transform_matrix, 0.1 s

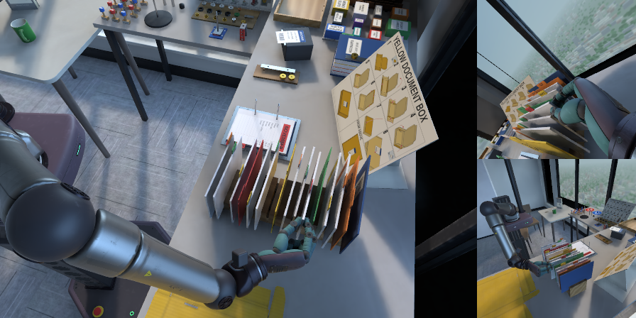R 709 -61 199, 35 93 -14, 94 -35 1, 0, tips 15 41 123, 21 54 125, 7 55 124, -9 41 58, -20 38 54. Base. Camera 589 -329 882, -4 54 -84, 100 5 -2
matrix: 0.046 0.935 0.351 0.709 0.136 -0.354 0.925 -0.061 0.990 0.005 -0.144 0.199; gripper: 0.000; thumb: 0.015 0.041 0.123; index: 0.021 0.054 0.125; middle: 0.007 0.055 0.124; ring: -0.009 0.041 0.058; little: -0.020 0.038 0.054
base: 0.000 0.000 0.000

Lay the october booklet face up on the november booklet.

matrix: 0.046 0.936 0.350 0.707 0.136 -0.353 0.926 -0.066 0.990 0.005 -0.144 0.253; thumb: 0.021 0.076 0.103; index: 0.019 0.035 0.115; middle: 0.005 0.038 0.114; ring: -0.010 0.041 0.057; little: -0.019 0.038 0.055
